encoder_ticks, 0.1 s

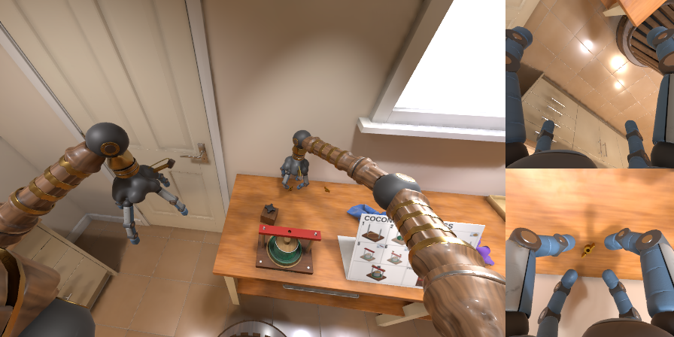R joints 21 69 -89 57 73 -81 -12, 828 -129 953, -2 0 -100, 65 76 -1, 66, tips 0 -42 179, 42 0 179, 0 43 178, -42 0 179. L joints -96 -66 102 138 82 -115 140, 445 386 1194, 0 0 -100, 0 -100 0, 195, tips 0 110 179, 110 0 179, 0 -110 179, -110 0 179. Torso joints 502. Base. Camera 119 11 1749, 70 8 -71, 11 -99 0
2284,2837,1040,2702,2874,1128,1916,66,0,-42,179,42,0,179,0,43,178,-42,0,179,951,1293,3209,3620,2980,737,3643,195,0,110,179,110,0,179,0,-110,179,-110,0,179,502,0,0,2048

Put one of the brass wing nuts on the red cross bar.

2242,2821,1049,2610,2861,1169,1951,66,0,-43,179,42,0,179,0,43,178,-42,0,179,951,1293,3210,3620,2981,737,3644,195,0,110,179,110,0,179,0,-110,179,-110,0,179,502,0,0,2048
